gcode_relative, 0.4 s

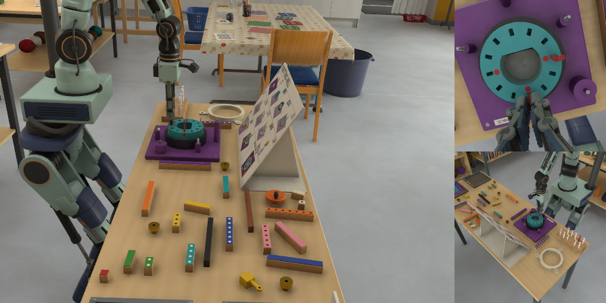R 329 -11 115, 0 0 -100, 0 -100 0, 5. Base. Camera 488 -1375 686, 2 89 -46, 100 0 4

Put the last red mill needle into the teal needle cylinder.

G91 G1 X0.1 Y-0.1 Z1.8 A0.0 B0.0 C0.0 S18.8
